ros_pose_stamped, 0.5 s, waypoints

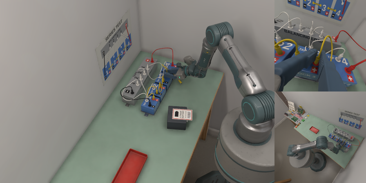R 666 -288 87, 90 13 -42, 14 -99 0, 10. Camera -12 893 1447, 41 -52 -75, -83 -56 -7
pose: {position: {x: 0.6661, y: -0.2876, z: 0.0868}, orientation: {x: -0.840, y: -0.058, z: -0.539, w: 0.038}}
gripper: {position: 0.0103}

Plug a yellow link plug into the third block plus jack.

pose: {position: {x: 0.6645, y: -0.2873, z: 0.0886}, orientation: {x: -0.840, y: -0.059, z: -0.538, w: 0.038}}
gripper: {position: 0.0224}
